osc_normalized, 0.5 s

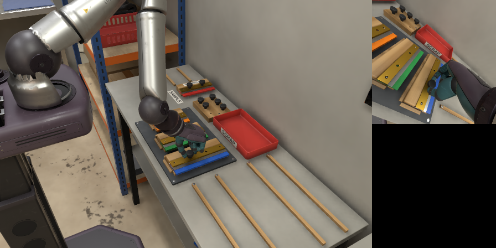R 405 -116 905, 0 0 -100, 100 0 0, 10, tips 15 29 125, 15 64 125, 7 45 69, -10 42 62, -21 41 56. Base. Camera 76 -731 1552, 36 71 -61, 89 -46 0

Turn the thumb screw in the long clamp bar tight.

[0.000, 0.000, 0.000, 0.000, 0.000, 0.000, 0.70, -0.096, -0.095, 0.026, 0.062, 0.089, 0.019, 0.000, 0.000, 0.000, 0.000, 0.000, 0.000, 0.000, 0.000, 0.000, 0.000, 0.000, 0.000]
